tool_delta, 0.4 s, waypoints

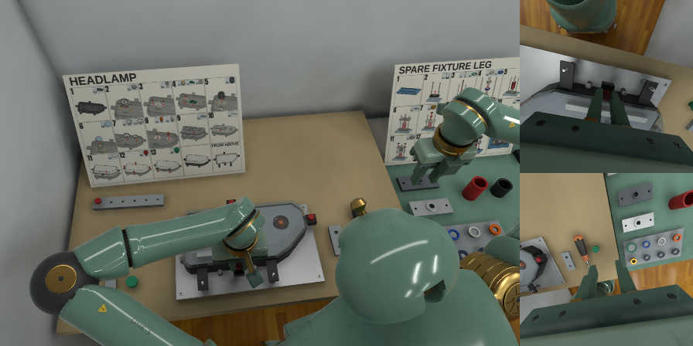R 392 694 481, 0 100 2, 99 0 14, 32. L -15 827 326, -2 100 0, -99 -1 -14, 14. Base. Camera 902, 3 82 57, 100 -4 0

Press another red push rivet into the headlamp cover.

R500500500 L500500505500500500486 B500500500
